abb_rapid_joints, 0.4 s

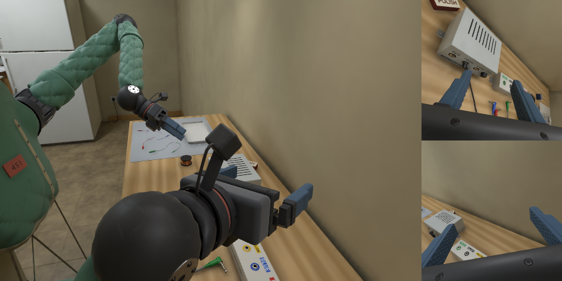R joints 36 49 8 116 -93 69 -18, 735 -419 351, 72 66 -21, 69 -71 14, 110. L joints -46 134 53 144 -142 54 148, 616 80 209, 78 -35 -52, 8 -76 64, 60. Torso joints 556. Camera 618 -721 570, 11 89 -44, 99 -12 0
T_ROB_R: MoveAbsJ [35.6,49.4,7.9,116.4,-92.6,69.2,-17.9], vmax, fine, tool0;
T_ROB_R: g_MoveTo 110.0;
T_ROB_L: MoveAbsJ [-45.8,134.4,53.0,144.5,-142.5,54.0,148.3], vmax, fine, tool0;
T_ROB_L: g_MoveTo 60.3;
Set_torso [556.3];

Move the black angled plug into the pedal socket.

T_ROB_R: MoveAbsJ [35.0,49.3,8.2,116.6,-92.7,69.0,-18.1], vmax, fine, tool0;
T_ROB_L: MoveAbsJ [-46.3,134.4,52.9,144.6,-143.2,54.3,148.6], vmax, fine, tool0;
Set_torso [600.3];
